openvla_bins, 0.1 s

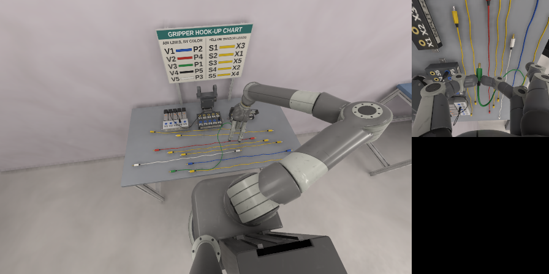R 172 -72 938, -19 52 83, 1 85 -53, 5, tips 0 -18 158, 30 103 172, 0 11 161, -30 102 172. Base. Camera 1763, 0 -52 -86

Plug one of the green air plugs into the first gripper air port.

111 120 132 128 119 136 0 128 129 128 128 127 128 128 128 128 128 128 128 128 128 128
